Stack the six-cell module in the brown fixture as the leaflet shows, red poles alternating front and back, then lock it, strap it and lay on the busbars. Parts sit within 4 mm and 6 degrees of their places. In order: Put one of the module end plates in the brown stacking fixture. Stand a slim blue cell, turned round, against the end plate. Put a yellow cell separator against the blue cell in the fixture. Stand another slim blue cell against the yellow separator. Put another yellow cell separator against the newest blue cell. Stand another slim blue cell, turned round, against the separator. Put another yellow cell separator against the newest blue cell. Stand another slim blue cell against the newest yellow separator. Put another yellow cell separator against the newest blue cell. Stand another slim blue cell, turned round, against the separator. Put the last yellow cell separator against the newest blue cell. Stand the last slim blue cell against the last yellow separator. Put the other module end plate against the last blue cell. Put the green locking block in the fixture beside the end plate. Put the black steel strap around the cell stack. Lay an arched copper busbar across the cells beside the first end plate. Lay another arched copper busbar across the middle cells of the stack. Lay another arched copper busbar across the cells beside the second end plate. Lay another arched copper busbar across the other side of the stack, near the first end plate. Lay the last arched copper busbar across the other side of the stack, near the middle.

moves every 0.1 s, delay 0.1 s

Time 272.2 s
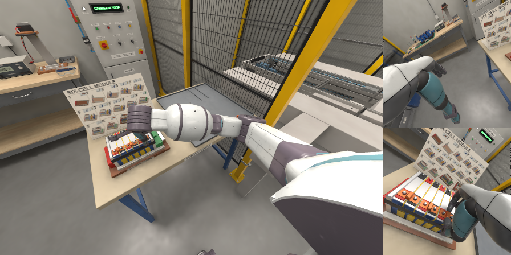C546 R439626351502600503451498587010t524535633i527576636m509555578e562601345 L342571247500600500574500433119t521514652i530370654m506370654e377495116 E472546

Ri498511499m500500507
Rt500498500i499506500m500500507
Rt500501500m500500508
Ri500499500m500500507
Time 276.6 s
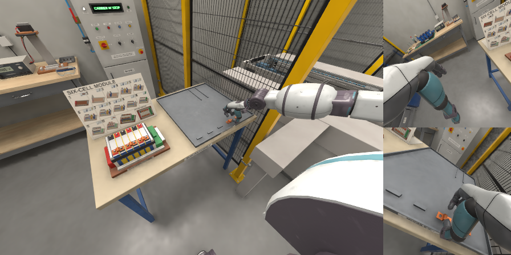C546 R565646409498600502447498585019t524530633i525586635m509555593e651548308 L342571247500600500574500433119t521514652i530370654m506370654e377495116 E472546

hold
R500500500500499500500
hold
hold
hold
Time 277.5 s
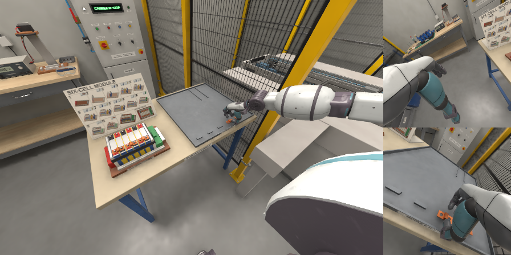C546 R566649409499600502446498584019t524530633i525586635m509555593e651549309 L342571247500600500574500433119t521514652i530370654m506370654e377495116 E472546

R499509500
hold
hold
hold
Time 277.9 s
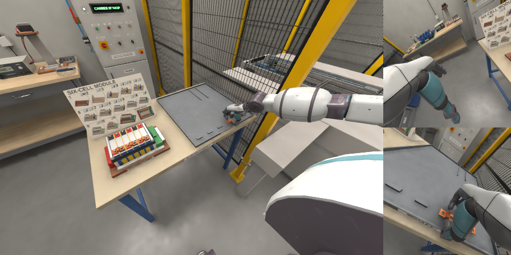C546 R565651409499600502446498584019t523531633i525586635m509555593e651551309 L342571247500600500574500433119t521514652i530370654m506370654e377495117 E472546

hold
Rt501503500i500497500
Rt501504500i501495500
hold
Rt500503500i500495500
Ri500495500
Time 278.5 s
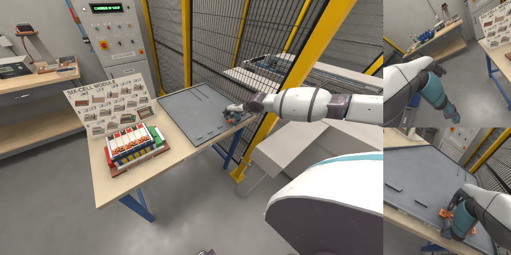C546 R565651409499600501446498584014t524534633i526581635m509555593e651551309 L342571247500600500574500433119t521514652i530370654m506370654e377495116 E472546

Rt500502500i500495500
Rt500502500i500495500
Rt500503500i500498500
Rt501500500
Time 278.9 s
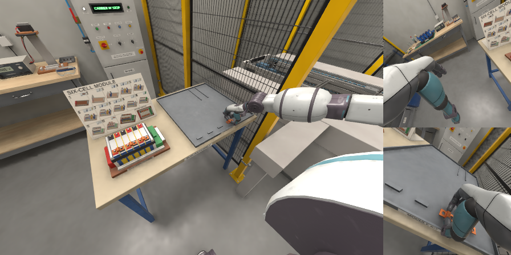C546 R565652409499600502446498584008t524536633i526576636m509555593e651551309 L342571247500600500574500433119t521514652i530370654m506370654e377495116 E472546

Rt501501499i501498498m500500498
Rt501504498i501495497m500499496
hold
R500497500t500505499i501495499m500500496
R498493500m500500496
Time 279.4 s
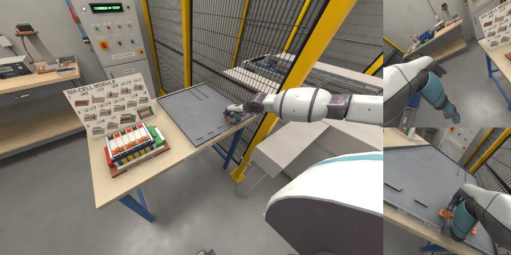C546 R565652409499600502446498584007t525537632i527575634m509554589e651551309 L342571247500600500574500433119t521514652i530370654m506370654e377495116 E472546

R490487497i501494498m500500496
R478483493t500506499m500500496
R464481488
R455482486t501506498m500500496e492509510
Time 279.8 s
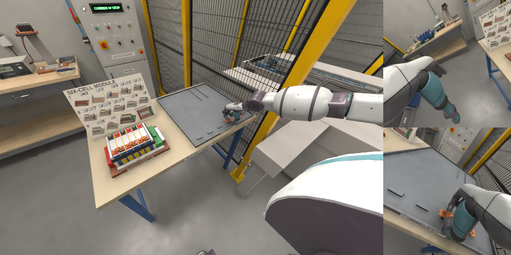C546 R561647408498600502446497584007t524537633i527575635m509554584e650550309 L342571247500600500574500433119t521514652i530370654m506370654e377495116 E472546

R449483484
R446483484
R445485483m500501498
R445485483
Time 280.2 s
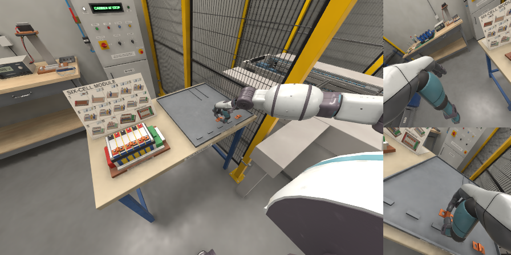C546 R542640402499600502446498584007t524537633i527575635m509554580e647556313 L342571247500600500574500433119t521514652i530370654m506370654e377495116 E472546

R446486483
R446486483
R445487483e470527523
R445487483e466526524
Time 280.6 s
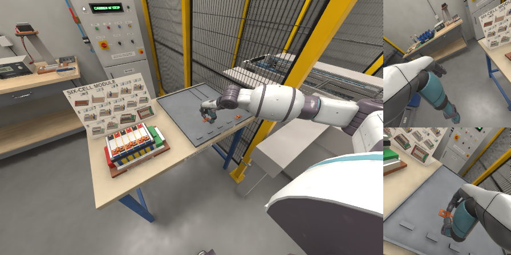C546 R520634395499600502446498584007t524537633i527575635m509555579e638567321 L342571247500600500574500433119t521514652i530370654m506370654e377495116 E472546

R445488483e463526524
R446489483
R446490482
R445489483
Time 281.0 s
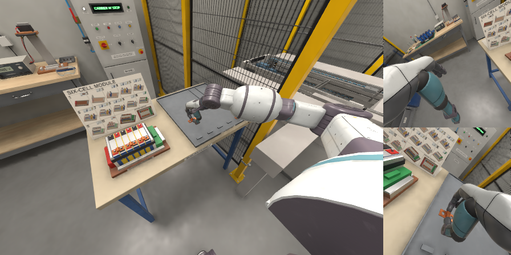C546 R498630389499600502446498584007t524537633i527575635m509555579e624577330 L342571247500600500574500433119t521514652i530370654m506370654e377495116 E472546

R445490483
R444491483e448519522
R444491483e446516521
R444490483e444514519
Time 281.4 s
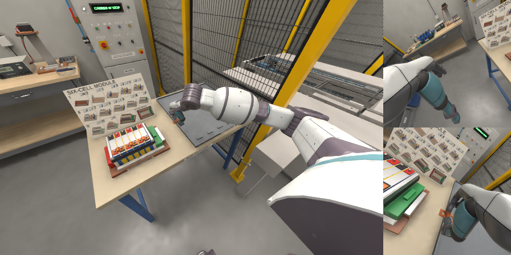C546 R476626382499600502446498584007t524537633i527575635m509555579e605587339 L342571247500600500574500433119t521514652i530370654m506370654e377495116 E472546

R445491482e443513516
R445490482e442511514
R445491482500500500500e441509512
R444491483e441506510
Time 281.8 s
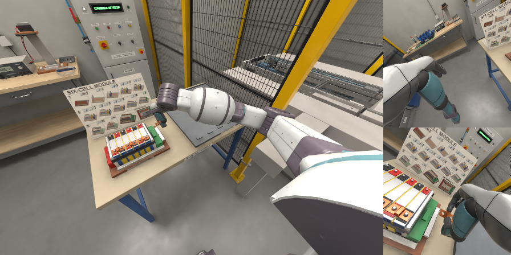C546 R454622375499600502446498584007t524537633i527575635m509555579e582592346 L342571247500600500574500433119t521514652i530370654m506370654e377495116 E472546

R444492483e441504507
R445493483e442503504
R446496483e443503501
R446499483e445502499
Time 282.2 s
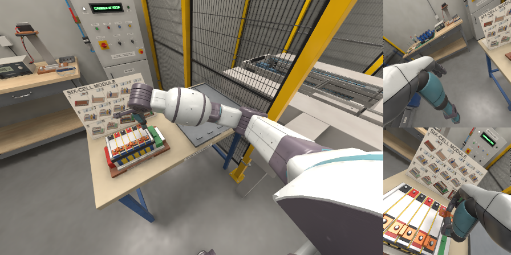C546 R431618368499600502446498584007t524537633i527575635m509555579e558594349 L342571247500600500574500433119t521514652i530370654m506370654e377495116 E472546

R450502484
R457506486
R468507490
R480506494
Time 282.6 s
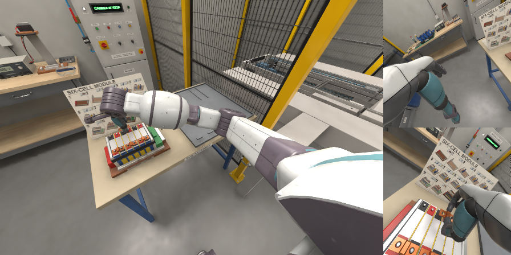C546 R411619362499600502446498584007t524537633i527575635m509555579e538595348 L342571247500600500574500433119t521514652i530370654m506370654e377495116 E472546

R490504497
hold
hold
hold
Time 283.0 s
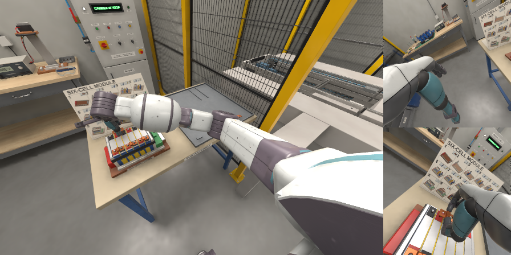C546 R405621360499600502446498584007t524537633i527575635m509555579e532596347 L342571247500600500574500433119t521514652i530370654m506370654e377495116 E472546

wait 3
R500500500
hold
hold
R500503500500502499500
R500506500501503498500
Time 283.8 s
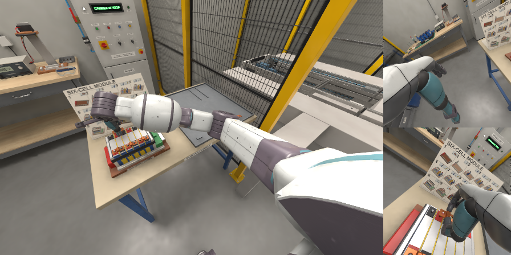C546 R405621360499600502446498584007t524537633i527575635m509555579e532596347 L342571247500600500574500433119t521514652i530370654m506370654e377495116 E472546

R500510500501503498500
R500511500501502499500
R500511499e500502499
R500508499501501500500
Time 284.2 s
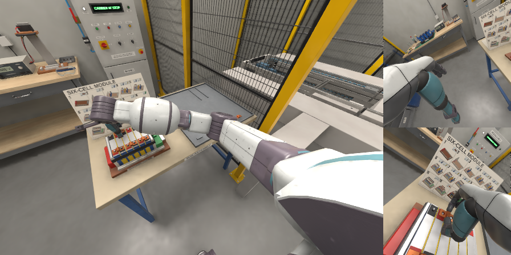C546 R406625360501600503449498586007t524537633i527575635m509555579e531598346 L342571247500600500574500433119t521514652i530370654m506370654e378495116 E472546

R500504500
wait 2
R500500500
hold
Rt500503499i500497499
Rt500501500i500499500
